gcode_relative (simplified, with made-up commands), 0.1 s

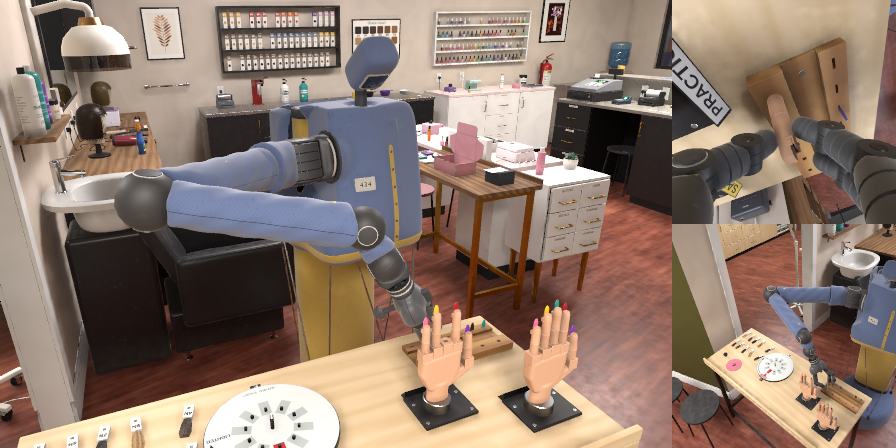R 604 -154 85, 5 50 -86, -84 48 24, 22, tips 0 -17 177, 15 16 179, -15 38 178. Base. Camera 1357 -831 767, -81 45 -36, 50 87 -2

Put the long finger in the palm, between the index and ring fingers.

G91 G1 X0.2 Y-0.1 Z1.7 A0.0 B0.0 C0.0 S6.7
M100 (index) 0.0 -1.8 -0.7
